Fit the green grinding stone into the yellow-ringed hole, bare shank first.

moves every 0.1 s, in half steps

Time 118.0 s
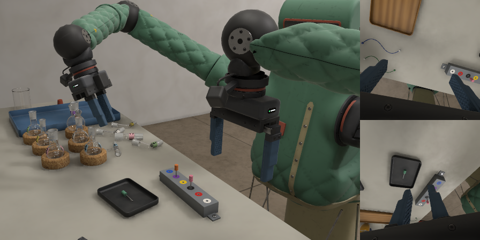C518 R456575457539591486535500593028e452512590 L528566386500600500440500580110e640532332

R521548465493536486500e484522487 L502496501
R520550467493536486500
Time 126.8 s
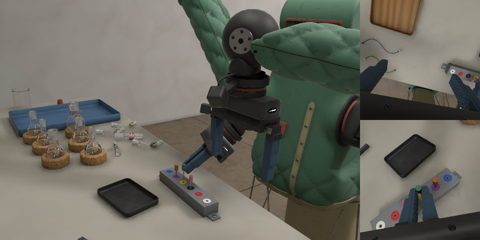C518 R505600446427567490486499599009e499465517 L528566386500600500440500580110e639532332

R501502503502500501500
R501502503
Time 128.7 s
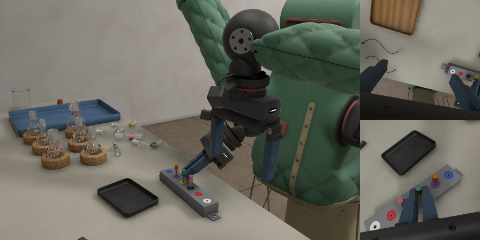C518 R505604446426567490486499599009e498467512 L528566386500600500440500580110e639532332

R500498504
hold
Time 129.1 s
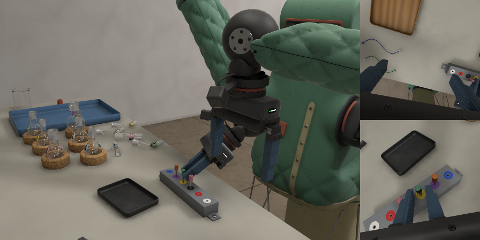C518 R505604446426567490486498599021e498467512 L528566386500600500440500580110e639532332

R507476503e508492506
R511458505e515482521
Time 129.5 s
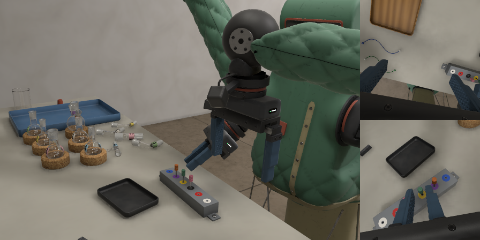C518 R508595447426567490486498599021e502462519 L528566386500600500440500580110e639532332

R516410504e464504565
R509414504e478498560
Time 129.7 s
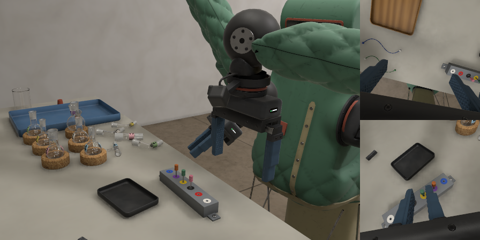C518 R510586447426567490486498599021e499462528 L528566386500600500440500580110e639532332

R507430503e499492545
R507452503
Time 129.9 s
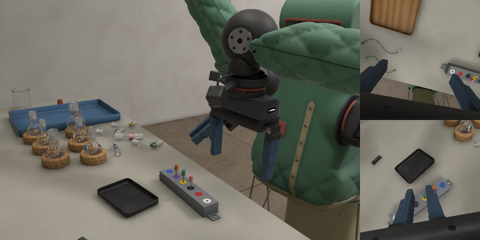C518 R510578447426567490486499599021e499460534 L528566386500600500440500580110e639532332

R504470502
R499484502
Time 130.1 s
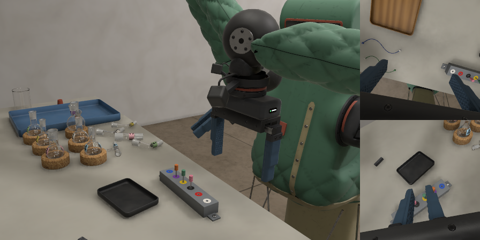C518 R511575447426567490486498599021e499459536 L529566386500600500440500580110e639532332

hold
R500498504
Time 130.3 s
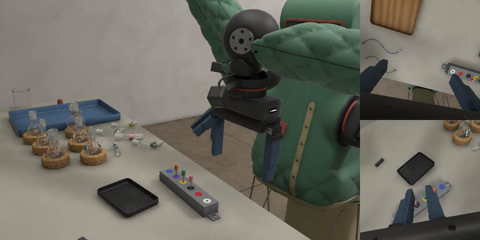C518 R510574447426567490486498599021e499459537 L528566386500600500440500580110e639532332

hold
hold
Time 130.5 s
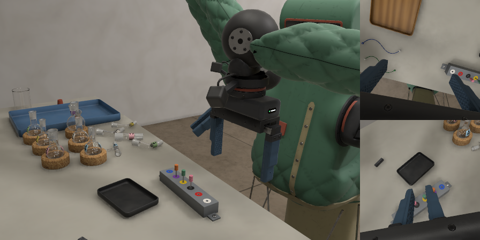C518 R510574447426567491486498599021e499459537 L528566386500600500440500580110e639532332

hold
hold
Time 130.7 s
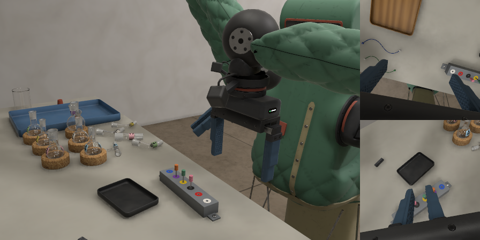C518 R511574447426567491486498599021e499459537 L528566386500600500440500580110e639532332

hold
hold
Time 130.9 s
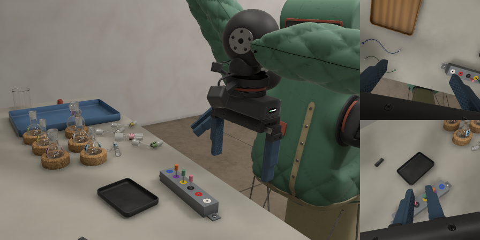C518 R511574447426567491486498599021e499459537 L528566386500600500440500580110e639532332

hold
hold
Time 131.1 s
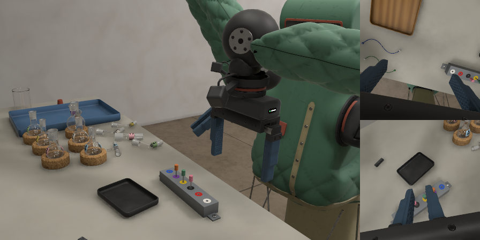C518 R511574447426567491486498599021e499459537 L528566386500600500440500580110e639532332

done
